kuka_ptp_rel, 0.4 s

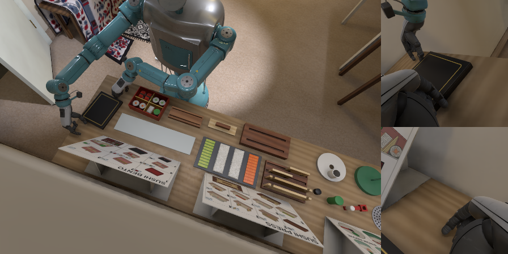R joints 80 26 -38 44 68 -62 0, 747 -256 15, -5 37 -93, 99 13 0, 29, tips 15 17 124, 15 79 126, 6 43 74. L joints 95 -7 -92 88 45 -74 84, 486 -183 16, -5 -13 -99, -94 35 0, 31, tips 15 -15 125, 16 -77 125, 6 -44 74. Torso joints 170. Base. Camera 890 351 969, -37 -10 -92, -40 91 7

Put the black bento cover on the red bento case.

R: PTP_REL {A1 -5.32, A2 8.91, A3 0.71, A4 10.81, A5 2.83, A6 -1.11, A7 2.65}
R: GRIP(33.9)
R: SET_thumb({thumb_x 0.1, thumb_y -2.2, thumb_z -0.6})
L: PTP_REL {A1 0.37, A2 0.61, A3 -0.72, A4 0.92, A5 -0.82, A6 -2.41, A7 4.76}
L: GRIP(32.5)
L: SET_index({index_x -0.1, index_y -1.5, index_z 0.1})
